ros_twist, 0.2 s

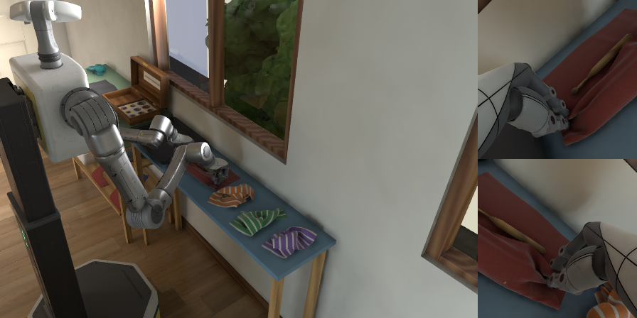R 580 -161 18, 1 0 -100, 99 11 1, 0, tips 17 43 135, 26 54 135, 8 53 136, -11 47 60. L 563 55 18, 1 0 -100, -99 10 -1, 0, tips 17 -40 136, 26 -53 135, 8 -54 137, -11 -47 60. Base. Camera -284 -1373 1137, 52 65 -56, 79 -61 3

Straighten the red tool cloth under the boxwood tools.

right_twist: {linear: {x: -0.010, y: 0.001, z: 0.024}, angular: {x: 0.00, y: -0.04, z: 0.00}}
right_gripper: {position: 0.000}
right_thumb: {thumb_x: 0.000, thumb_y: 0.000, thumb_z: 0.000}
right_index: {index_x: 0.000, index_y: 0.000, index_z: 0.000}
right_middle: {middle_x: 0.000, middle_y: 0.000, middle_z: 0.000}
right_ring: {ring_x: 0.000, ring_y: 0.000, ring_z: 0.000}
left_twist: {linear: {x: -0.007, y: -0.001, z: 0.023}, angular: {x: 0.01, y: -0.04, z: 0.00}}
left_gripper: {position: 0.000}
left_thumb: {thumb_x: 0.000, thumb_y: 0.000, thumb_z: 0.000}
left_index: {index_x: 0.000, index_y: 0.000, index_z: 0.000}
left_middle: {middle_x: 0.000, middle_y: 0.000, middle_z: 0.000}
left_ring: {ring_x: 0.000, ring_y: 0.000, ring_z: 0.000}
cmd_vel: {linear: {x: 0.000, y: 0.000}, angular: {z: 0.00}}
